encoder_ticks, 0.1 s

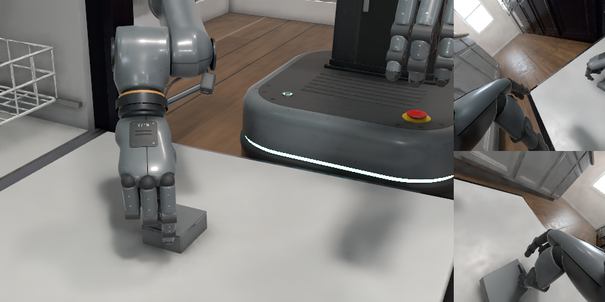R joints 22 25 -39 81 32 -46 6, 604 -106 52, -1 3 -100, 85 53 1, 21, tips 17 20 124, 26 71 125, 6 44 75, -13 40 67. L joints 10 12 -19 127 0 -98 25, 513 166 291, 0 0 -100, -100 0 0, 96, tips 17 13 122, 29 -106 123, 6 -107 125, -18 -107 121. Torso joints 169. Camera 1179 274 473, -81 -40 -42, -45 89 2
2300,2331,1606,2973,2408,1522,2111,21,17,20,124,26,71,125,6,44,75,-13,40,67,2164,2187,1829,3496,2049,930,2334,96,17,13,122,29,-106,123,6,-107,125,-18,-107,121,169

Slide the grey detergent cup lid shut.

2294,2336,1608,2989,2404,1516,2115,29,16,12,123,27,80,125,6,44,75,-13,40,67,2164,2187,1829,3496,2049,930,2334,96,17,13,122,29,-106,123,6,-107,125,-18,-107,121,169
